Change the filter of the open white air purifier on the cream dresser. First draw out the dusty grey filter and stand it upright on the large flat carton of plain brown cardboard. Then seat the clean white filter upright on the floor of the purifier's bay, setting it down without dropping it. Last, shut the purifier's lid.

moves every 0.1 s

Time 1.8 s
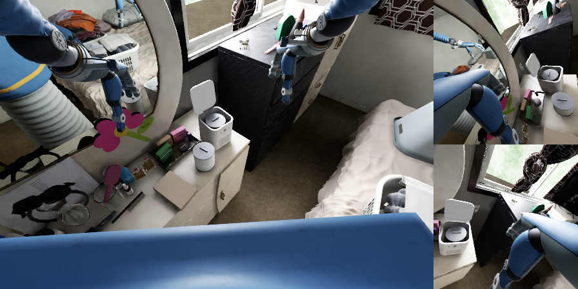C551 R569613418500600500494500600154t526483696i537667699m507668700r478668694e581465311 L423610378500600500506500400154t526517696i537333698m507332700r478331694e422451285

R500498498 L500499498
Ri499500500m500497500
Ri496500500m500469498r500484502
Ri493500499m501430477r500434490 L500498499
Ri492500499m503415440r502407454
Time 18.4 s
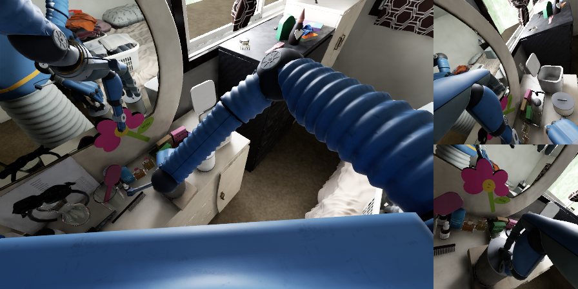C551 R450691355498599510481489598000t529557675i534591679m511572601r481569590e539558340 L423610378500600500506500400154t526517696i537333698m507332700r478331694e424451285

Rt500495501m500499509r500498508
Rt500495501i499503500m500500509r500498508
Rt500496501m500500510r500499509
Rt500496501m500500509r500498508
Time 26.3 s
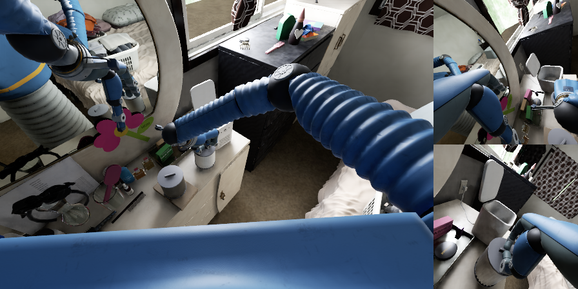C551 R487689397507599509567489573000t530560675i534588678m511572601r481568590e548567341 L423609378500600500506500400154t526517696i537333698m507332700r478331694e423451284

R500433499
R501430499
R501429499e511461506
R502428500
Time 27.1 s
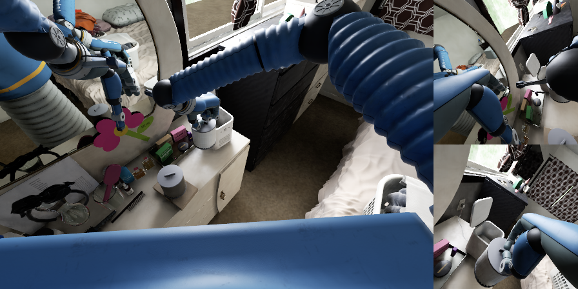C551 R489648402507599509563489576000t530560675i534588678m511572601r481568590e558538345 L423608378500600500506500400154t526517696i537333698m507332700r478331694e423450284

R520464555499484500500
R523478564499482500500
R525487568500481500500e530501503
R525491570501480501500
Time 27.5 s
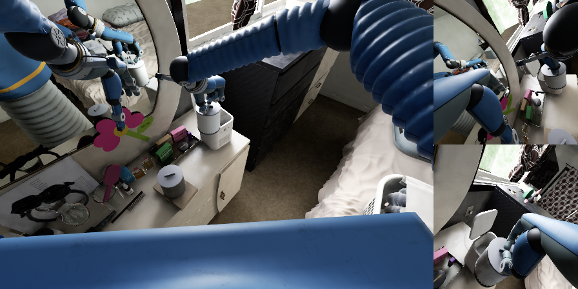C551 R495642421506600507548491587000t530560675i534588678m511572601r481568590e567532345 L423609378500600500506500400154t526517696i537333698m507332700r478331694e423451284

R526494569502480501500
R524499565503481502500
R522506557503483502500
R516512540503488502500
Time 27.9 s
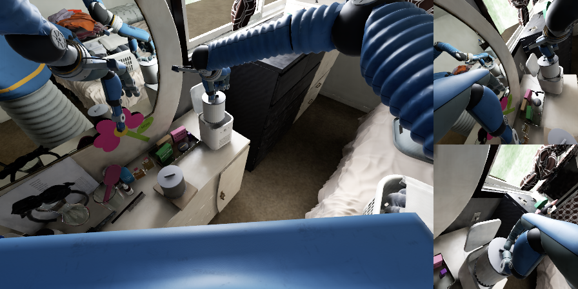C551 R501643441504600507530492595000t530560675i534588678m511572601r481568590e574535345 L423609378500600500506500400154t526517696i537333698m507332700r478331694e423451284

R511515524
R505512510504496501500
hold
hold
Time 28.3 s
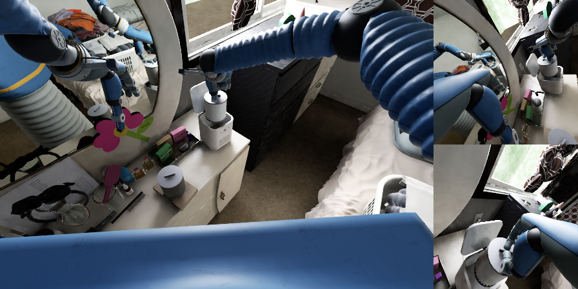C551 R503647445503600509525490596000t530560675i534588678m511572601r481568590e576538345 L423609377500600500506500400154t526517696i537333698m507332700r478331694e423451284

R501499498
hold
hold
hold
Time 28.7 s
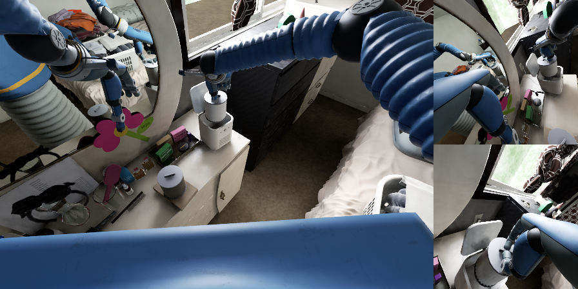C551 R503647445503599511525489596000t530560675i534588678m511572601r481568590e576538346 L423609378500600500506500400154t526517696i537333698m507332700r478331694e423451284

hold
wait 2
R501503497
R501510497
R501523496
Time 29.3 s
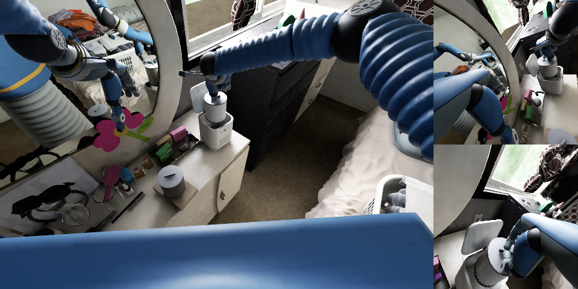C551 R503649445503599510525489596000t530560675i534588678m511572601r481568590e576539346 L423609378500600500506500400154t526517696i537333698m507332700r478331694e423451284

R500535496e488533501 Le498506509
R500545496
R500552497
R501555498
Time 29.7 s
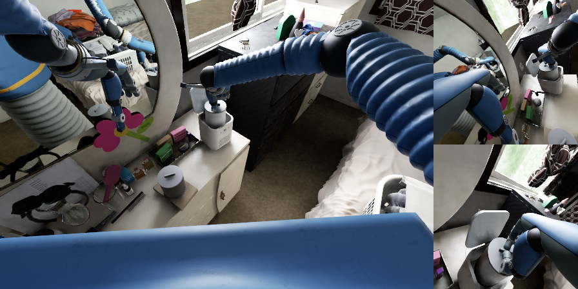C551 R502663444503599509525490596000t530560675i534588678m511572601r481568590e573547346 L423609378500600500506500400154t526517696i537333698m507332700r478331694e422451284

R502556498
R502554498
R501550498501500501500
R501539498
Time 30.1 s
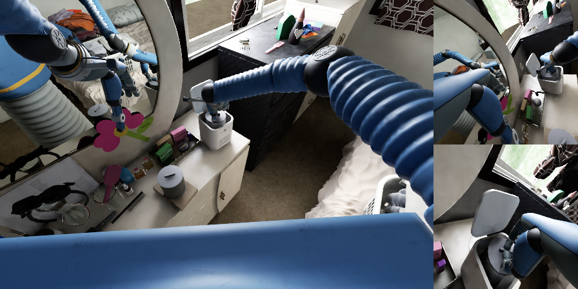C551 R502681444503600509525491596000t530560675i534588678m511572601r481568590e569559345 L423609378500600500506500400154t526517696i537333698m507332700r478331694e423451284

R501527498
R501514498
hold
hold
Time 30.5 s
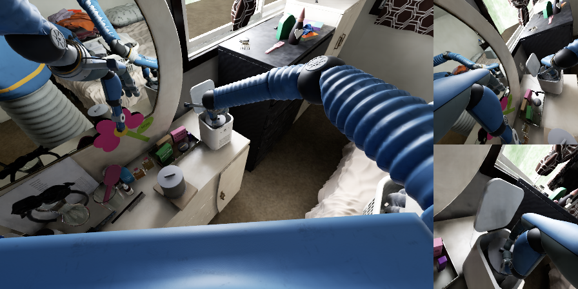C551 R502686445503599510525490596000t530560675i534588678m511572601r481568590e566564344 L423609378500600500506500400154t526517696i537333698m507332700r478331694e423451284

hold
hold
R502501498
R502503498
R502505498
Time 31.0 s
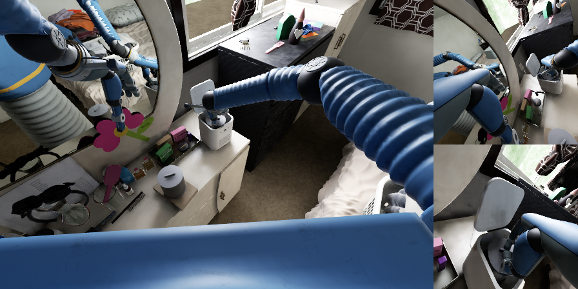C551 R502687445503599510525490596000t530560675i534588678m511572601r481568590e566565344 L423609378500600500506500400154t526517696i537333698m507332700r478331694e422451284

R501505498
R501505498
R501505498
R502497498
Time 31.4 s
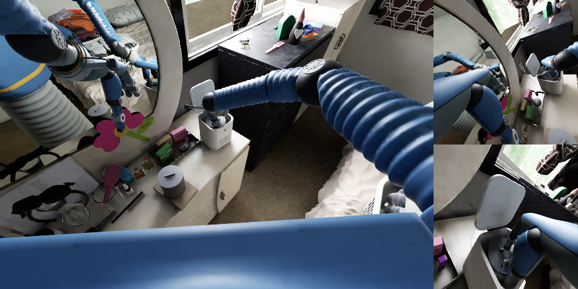C551 R502688445503599510525489596000t529560675i534588678m511572601r481568590e566566344 L423609378500600500506500400154t526517696i537333698m507332700r478331694e422451284

hold
hold
hold
hold
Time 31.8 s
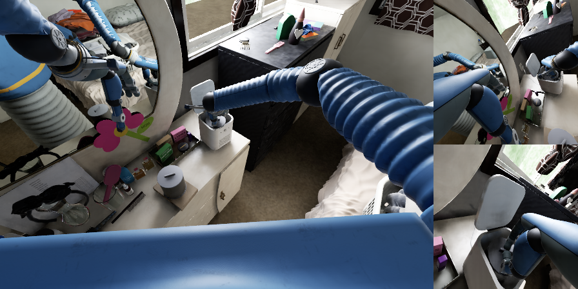C551 R503688444503599510525490596000t529560675i534588678m511572601r481568590e566565344 L423609378500600500506500400154t526517696i537333698m507332700r478331694e422451284

R501498498t502509496r500501500
Rt502506498i501494497
Rt500501499i500498499r500499500
Rt500499500i500501500r500499500
Rt500498500i500502500
Rt500497500i500503500
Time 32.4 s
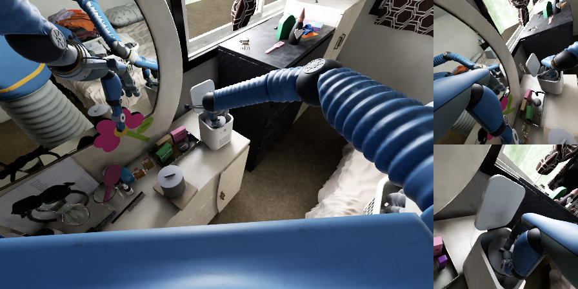C551 R502688445503599510525490596000t529558675i534589679m511572601r481568590e566565344 L423609378500600500506500400154t526517696i537333698m507332700r478331694e422451284

Rt500495500i499506499m500499502r500500502
Rt500495501i499506500m500499509r500498508
Rt500495500m500499509r500496510
Rt500494501i499503501m500500510r500497510
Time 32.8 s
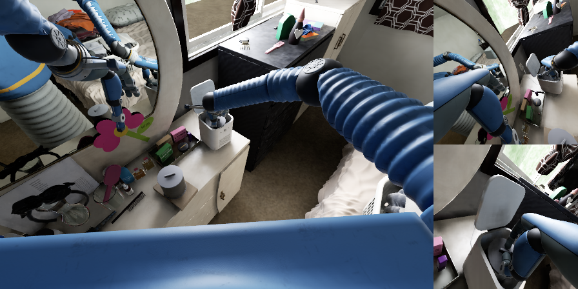C551 R502688445503599510525490596004t529554675i533596678m511571609r482565597e566565344 L423609378500600500506500400154t526517696i537333698m507332700r478331694e422451284

R501496498m500500509r500499508
R501492498t500496501m500499508
R501482498t500497501r500501503
R501470499500499500500t500494500i499505499
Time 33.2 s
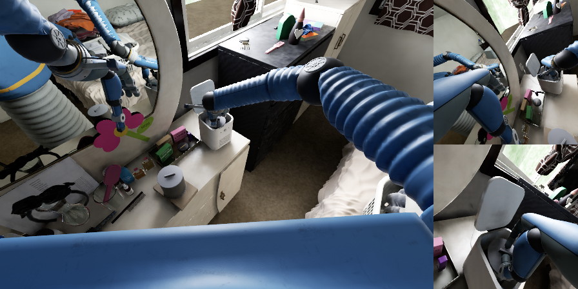C551 R502687444503599510525489596009t529549676i532598679m511570618r482564605e566564344 L423609378500600500506500400154t526517696i537333698m507332700r478331694e422451284

R498453501501495500500t500489500i498513499m499500501r500500501
R494442503501490500500t500492500
R489438505502483500500i499507500
R486440507502479500500e521469502
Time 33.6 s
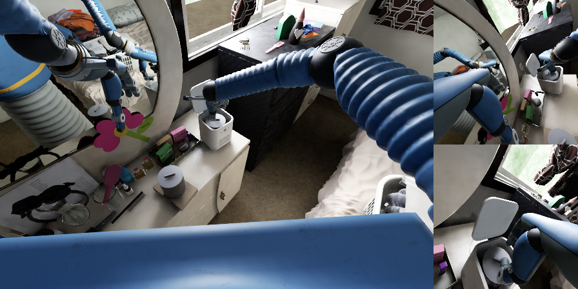C551 R500672446502599513517487598025t529539676i530610678m510570619r482564606e572553346 L423609378500600500506500400154t526517696i537333698m507332700r478331694e422451284

R484444508502476500500
R483447509502475501500
R483448510503474501500
R483448509503474501500
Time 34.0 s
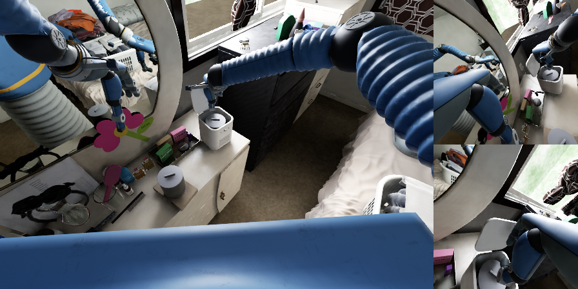C551 R495656449499599515492485599025t529539676i530610678m510570619r482564606e579543346 L423609378500600500506500400154t526517696i537333698m507332700r478331694e422451284

R483448510503474501500
R483448509503475502500e509483498
R484451509503476502500
R486455508503478502500
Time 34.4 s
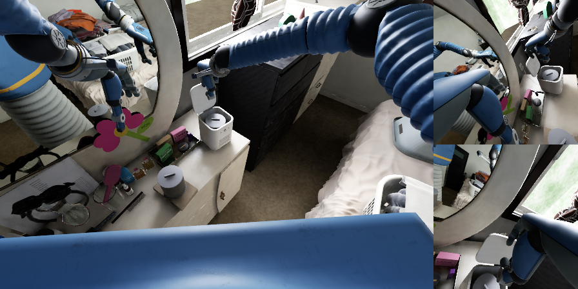C551 R489641452494598516466483592025t529539676i530610678m510570619r482564606e583535345 L423609378500600500506500400154t526517696i537333698m507332700r478331694e422451284

R489464506503483502500
R492473505503488502500
R496484502
hold
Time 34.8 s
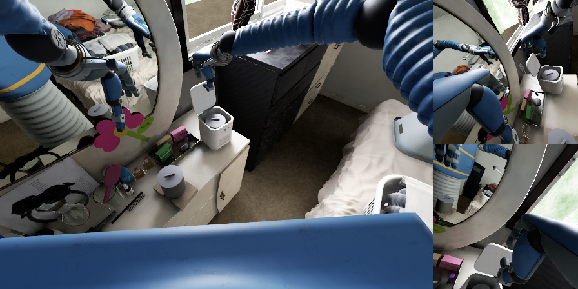C551 R485633454491598517451480585025t529539676i530610678m510570619r482564606e584531345 L423609378500600500506500400154t526517696i537333698m507332700r478331694e422451284

R501495498501499501500
hold
hold
R501498497
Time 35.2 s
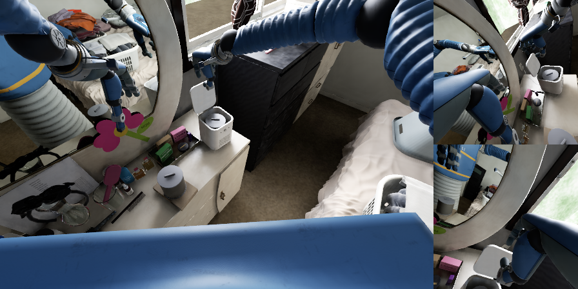C551 R485632455490598518451479585025t529539676i530610678m510570619r482564606e584531344 L423609378500600500506500400154t526517696i537333698m507332700r478331694e422451284

hold
Ri500501501
Rt500495507i499509510m500501505r500499503
Rt500479519i497528520m499509538r500496525
Rt501459521i502546518m497546570r497527569
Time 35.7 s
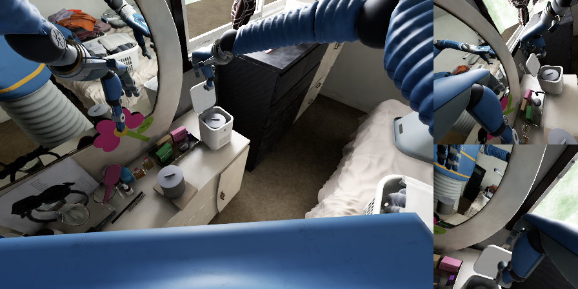C551 R485632455490598518451479585050t529526691i528631695m512572645r482560623e584531345 L423609378500600500506500400154t526517696i537333698m507332700r478331694e422451284

Rt500451512i507539510m495580568r496578582
Rt497465501m497575538r493594557
Ri505505500m502552510r500570517
R502498497i502506499m501526501r501531500
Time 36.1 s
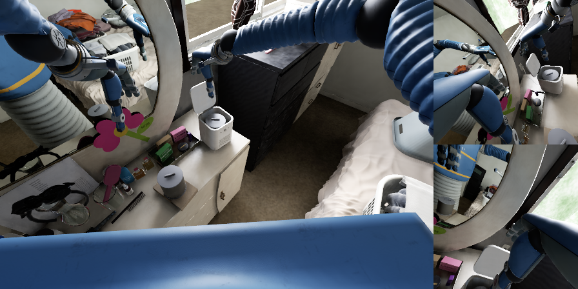C551 R485632455490598518451479585152t527483696i536662700m506659700r477656696e584531344 L423609378500600500506500400154t526517696i537333698m507332700r478331694e422451284

Rr502517497
hold
R502501497
R502507496
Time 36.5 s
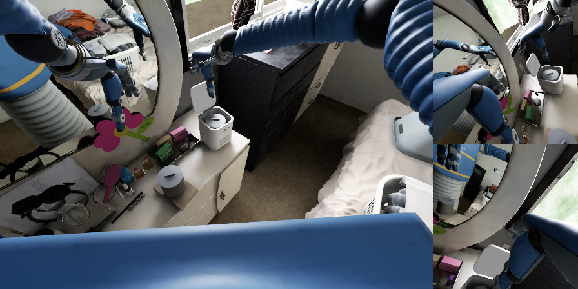C551 R485632455490598518451479585154t526483696i537665699m507668700r478669693e584531345 L423609378500600500506500400154t526517696i537333698m507332700r478331694e422451284

R503517495
R504531494
R506541492
R509546489500500500500
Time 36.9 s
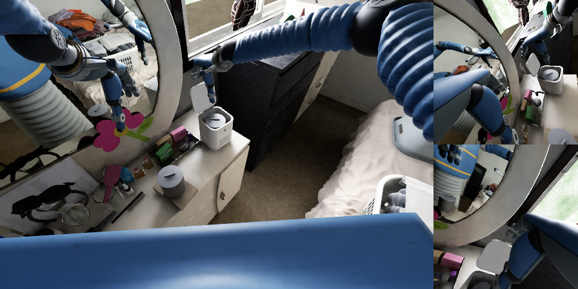C551 R486641454490598518451480585154t526483696i537665699m507668700r478669693e584535345 L423609378500600500506500400154t526517696i537333698m507332700r478331694e422451284

R512539484e504529502
R517524479500500500500e514518500
R521509474499500500500e523508498
R525499469498500499500e526498497
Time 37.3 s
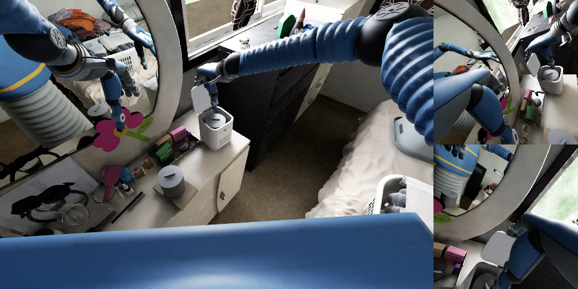C551 R490648449489598519451478584154t526483696i537667699m507668700r478669693e590540345 L423609377500600500506500400154t526517696i537333698m507332700r478331694e422451283

R529498463e530493495
R534500458495500498500e534488492
R538503453494500497500e536489491
R542509449
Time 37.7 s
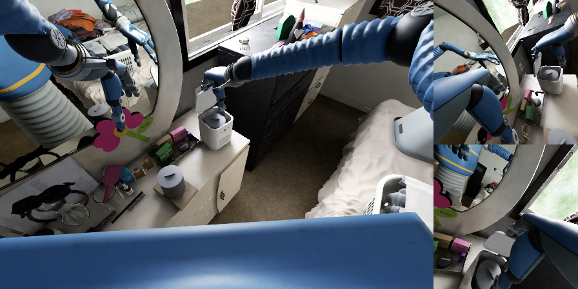C551 R500647438491598517451480585154t526483696i537666699m507668700r478669693e603539342 L423609378500600500506500400154t526517696i537333698m507332700r478331694e422451284

R543517447493499497500
R542526448493499497500
R539534451493499497500
R533539457493499497500e519513493
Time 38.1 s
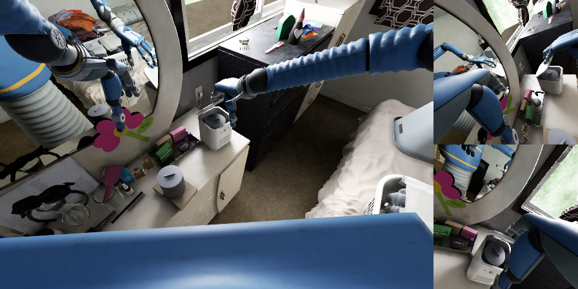C551 R512655423493599513451485586154t526483696i537665699m507668700r478669693e617540338 L423609378500600500506500400154t526517696i537333698m507332700r478331694e421451284

R527541464494499497500e513518495 Le501506508
R520540472494500497500e506519499
R516536479e500517500
R510531484496500498500e494515503
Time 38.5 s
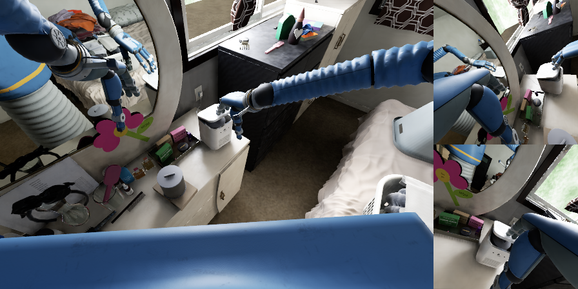C551 R519667415495600509450490586154t526483696i537665699m507668700r478669693e623546335 L423609378500600500506500400154t526517696i537333698m507332700r478331694e421451284

R508526488 Le501505508
R505521491
R504516493499500499500
R502510496499500499500
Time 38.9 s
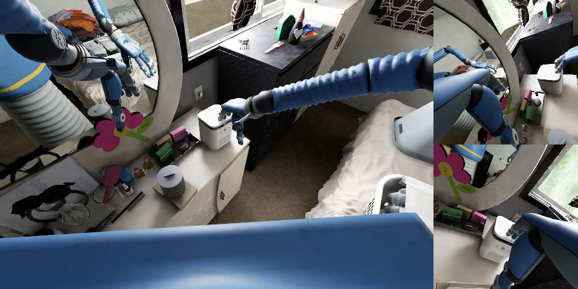C551 R521674413496600507450492586154t526483696i537665699m507668700r478669693e623550335 L423609378500600500506500400154t526517696i537333698m507332700r478331694e422451284

R502506496
R501503497
R500501498
R500501498
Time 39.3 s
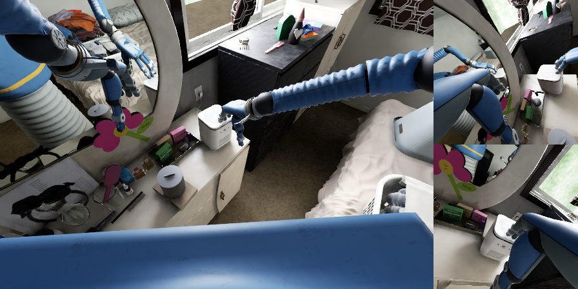C551 R521675412497600506450493586154t526483696i537665699m507668700r478669693e622550335 L423609378500600500506500400154t526517696i537333698m507332700r478331694e422451284

R500502498
hold
R500501498
R500501498
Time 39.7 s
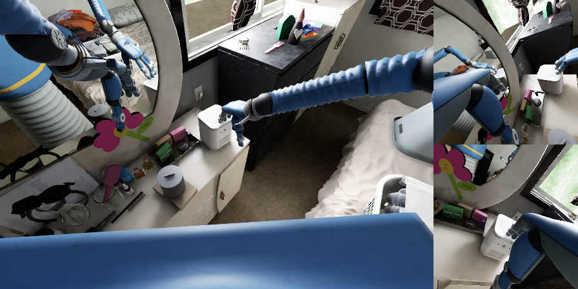C551 R521676412497600506450493586154t526483696i537665699m507668700r478669693e622551335 L423609378500600500506500400154t526517696i537333698m507332700r478331694e422451284

R500501498
R500502498
hold
hold
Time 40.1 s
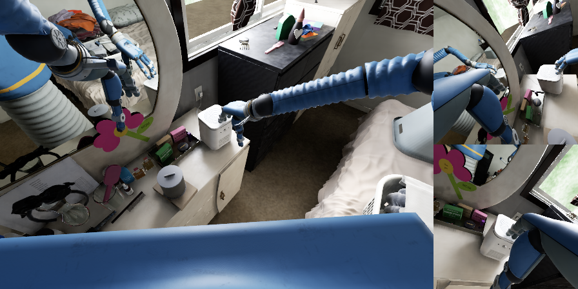C551 R521676412496600507450492586154t526483696i537665699m507668700r478669693e622551335 L423609378500600500506500400154t526517696i537333698m507332700r478331694e422451285

hold
Rm501500499
R500499498
R500494498
R500485497e495490503
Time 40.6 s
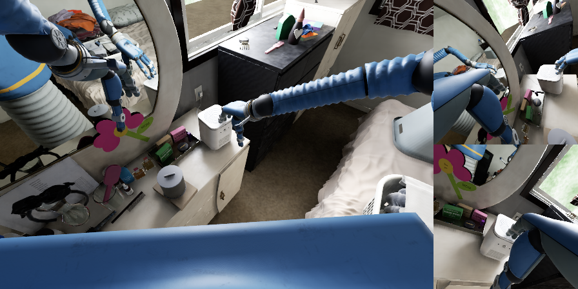C551 R521677412496600507450492586154t526483696i537665699m507668699r478669693e622552335 L423609378500600500506500400154t526517696i537333698m507332700r478331694e422451285

R501470496e500478501
R505457493t500509502i500495501m500493501r500494500e506470497 Le500505508
R512448485e515463492
R518447478m499494500r500494500
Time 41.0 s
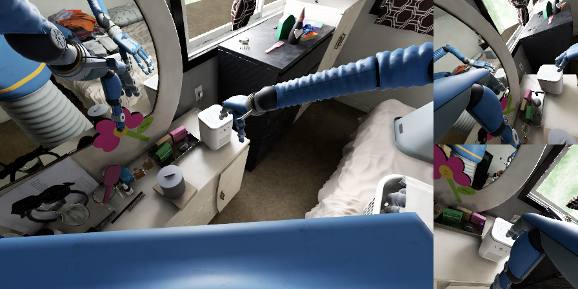C551 R522666411496600507450492586145t527489698i536656702m508663699r478664693e626544333 L423609378500600500506500400154t526517696i537333698m507332700r478331694e422451284

R523453471i500502498m499496500r500495500
R523462471i501505498
R519473475i501505497
R513482482
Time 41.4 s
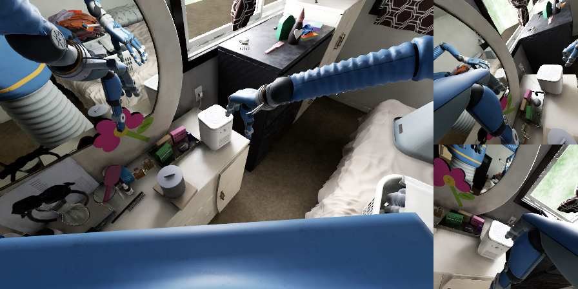C551 R529653403496600508450491586140t526491698i537655702m507659699r478660693e636536327 L422609378500600500506500400154t526517696i537333698m507332700r478331694e421451285

R507491489
Ri500503499
Ri500501500
hold
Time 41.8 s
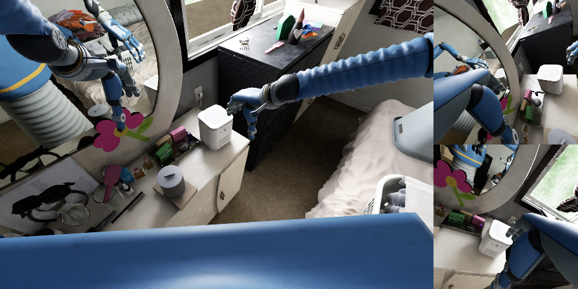C551 R531651401496600507450492586142t526491698i537659700m507659699r478660693e637533326 L423609378500600500506500400154t526517696i537333698m507332700r478331694e422451285

R500498498
hold
hold
hold
R499498499
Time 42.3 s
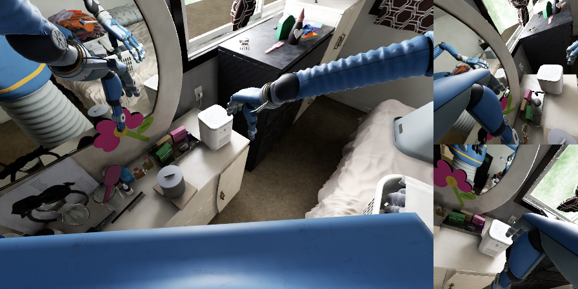C551 R531651401497600506450493586142t526491698i537659700m507659699r478660693e637532326 L423609378500600500506500400154t526517696i537333698m507332700r478331694e422451285

hold
hold
hold
R499499498
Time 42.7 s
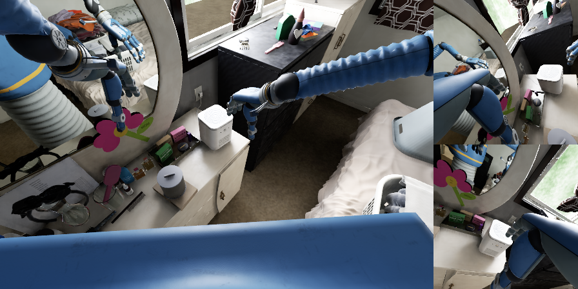C551 R531651401497600506450493586142t526491698i537659700m507659699r478660693e637532326 L423609378500600500506500400154t526517696i537333698m507332700r478331694e422451285

hold
hold
hold
hold
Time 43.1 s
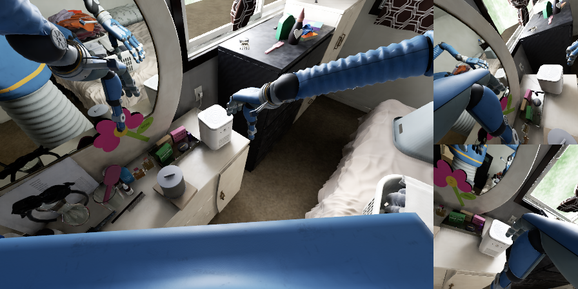C551 R531651401497600506450493586142t526491698i537659700m507659699r478660693e637532326 L422609378500600500506500400154t526517696i537333698m507332700r478331694e422451285

hold
hold
hold
hold
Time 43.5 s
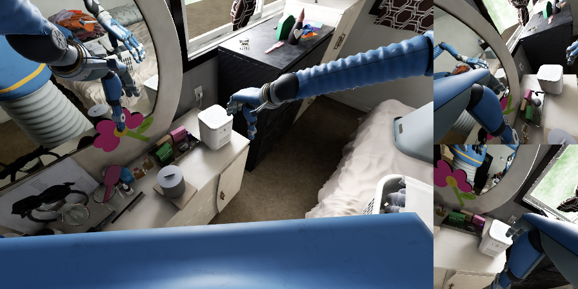C551 R531651401497600506450493586142t526491698i537659700m507659699r478660693e637532326 L422609378500600500506500400154t526517696i537333698m507332700r478331694e422451285

done
